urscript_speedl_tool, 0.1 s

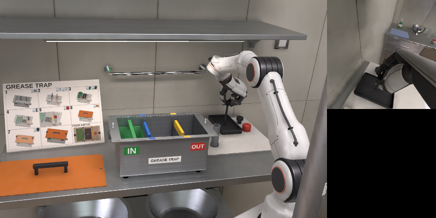R 363 609 1611, -10 91 40, 97 0 25, 15, tips 21 47 176, 33 82 178, 9 85 178, -14 57 87, -30 57 79. Base. Camera 761, 2 38 92, 100 -5 0

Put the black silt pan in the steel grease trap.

speedl(in_tool([-0.126, -0.017, -0.119, 0.07, -0.01, -0.16]), a=5)
rq_move(255)
set_thumb([0.007, 0.013, -0.009])
set_index([0.000, 0.000, 0.000])
set_middle([0.002, -0.010, -0.007])
set_ring([0.001, 0.000, -0.015])
set_little([-0.008, 0.008, -0.023])
set_base([0.000, 0.000, 0.00])
